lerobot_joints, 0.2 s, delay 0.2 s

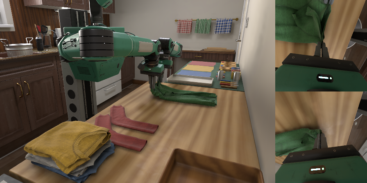R joints 99 36 -98 125 -83 72 -2, 429 -58 64, -4 21 -98, -100 0 4, 3. L joints 78 38 -76 127 89 -89 -1, 424 73 63, -3 -21 -98, -100 -2 4, 4. Torso joints 502. Base. Camera 778 -946 352, -42 85 -32, 90 44 -1
{"right_j1.pos": 98.7, "right_j2.pos": 35.8, "right_j3.pos": -98.1, "right_j4.pos": 124.8, "right_j5.pos": -83.3, "right_j6.pos": 71.5, "right_j7.pos": -2.3, "right_grip.pos": 2, "left_j1.pos": 77.9, "left_j2.pos": 37.7, "left_j3.pos": -75.6, "left_j4.pos": 126.8, "left_j5.pos": 88.6, "left_j6.pos": -89.2, "left_j7.pos": -1.0, "left_grip.pos": 4, "t1.pos": 501.7, "forward.pos": 0.0, "left.pos": 0.0, "turn_left.pos": 0.0}

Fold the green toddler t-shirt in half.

{"right_j1.pos": 100.7, "right_j2.pos": 35.5, "right_j3.pos": -95.3, "right_j4.pos": 120.0, "right_j5.pos": -76.2, "right_j6.pos": 75.0, "right_j7.pos": -6.9, "right_grip.pos": 2, "left_j1.pos": 80.6, "left_j2.pos": 36.6, "left_j3.pos": -72.8, "left_j4.pos": 121.7, "left_j5.pos": 95.2, "left_j6.pos": -92.0, "left_j7.pos": -3.8, "left_grip.pos": 2, "t1.pos": 502.1, "forward.pos": 0.0, "left.pos": -0.1, "turn_left.pos": 0.0}
